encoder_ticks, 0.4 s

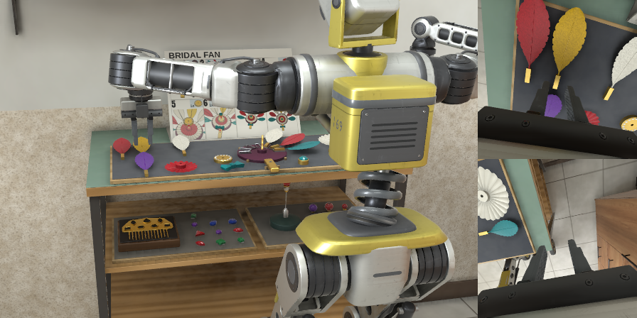R joints 102 71 -92 104 96 -98 34, 413 -355 163, 0 0 -100, 0 -100 0, 38. L joints 95 58 -105 70 -84 80 12, 507 427 62, 0 0 -100, 0 -100 0, 28. Torso joints 373. Base. Camera -1064 510 561, 92 -21 -34, -22 -98 1
3207,2853,1002,3232,3141,933,2432,38,3129,2709,849,2850,1096,2960,2179,28,373,0,0,2048

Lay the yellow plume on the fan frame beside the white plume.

3216,2853,989,3233,3143,938,2432,38,3106,2696,813,2832,1110,2905,2161,28,374,0,0,2048
